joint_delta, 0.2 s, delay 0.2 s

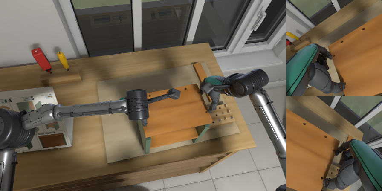R joints 87 66 -58 98 85 -88 19, 511 -303 261, -19 4 -98, 96 22 -18, 45, tips 15 6 124, 15 88 125, 6 43 74, -10 40 66, -21 39 59. L joints 109 12 -83 95 78 -100 102, 448 -72 258, -15 -13 -98, -93 -32 18, 46, tips 15 -7 125, 11 -93 125, 6 -43 72, -10 -41 64, -21 -39 58. Torso joints 279. Base. Camera 162 -87 880, 50 2 -87, 4 -100 1

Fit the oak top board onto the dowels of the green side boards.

R499493500501515498487497t500500500i510494502m500500500r500500500l500500500 L499495505497502511485496t501500500i504506501m500500500r500500500l500500500 B500500500
